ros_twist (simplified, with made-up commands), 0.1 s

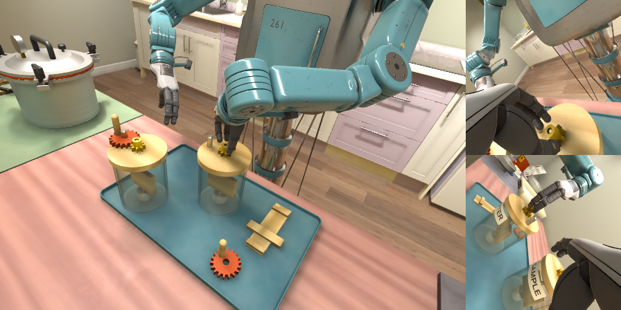R 444 -168 188, 31 6 -95, 52 83 22, 96, tips 15 -35 107, 22 129 108, 4 130 109. L 448 47 209, -8 -6 -99, 60 79 -10, 28, tips 14 -26 124, 22 -69 125, 4 -68 125. Base. Camera 845 303 532, -69 -41 -60, -58 81 11

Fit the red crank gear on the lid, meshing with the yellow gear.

right_twist: {linear: {x: 0.000, y: 0.000, z: 0.000}, angular: {x: 0.00, y: 0.00, z: 0.00}}
right_gripper: {position: 0.096}
right_thumb: {thumb_x: 0.000, thumb_y: 0.000, thumb_z: 0.000}
right_index: {index_x: 0.000, index_y: 0.000, index_z: 0.000}
right_middle: {middle_x: 0.000, middle_y: 0.000, middle_z: 0.000}
left_twist: {linear: {x: 0.075, y: 0.066, z: 0.037}, angular: {x: -0.02, y: -0.18, z: 0.17}}
left_gripper: {position: 0.031}
left_thumb: {thumb_x: 0.009, thumb_y: 0.002, thumb_z: 0.000}
left_index: {index_x: -0.010, index_y: 0.002, index_z: 0.000}
left_middle: {middle_x: 0.000, middle_y: 0.000, middle_z: 0.000}
cmd_vel: {linear: {x: 0.000, y: 0.000}, angular: {z: 0.00}}
